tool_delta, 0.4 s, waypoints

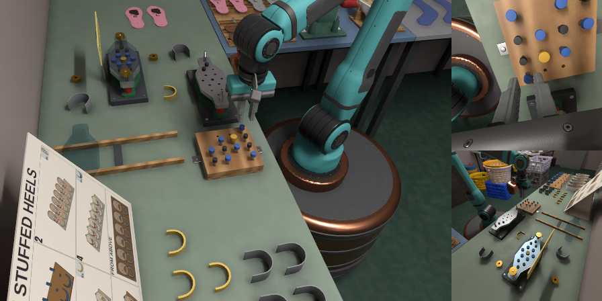R 97 644 742, 0 100 1, -97 0 -26, 19. Camera 1512, 5 72 69, 100 -7 0

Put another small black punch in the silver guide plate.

R512498553501501500500
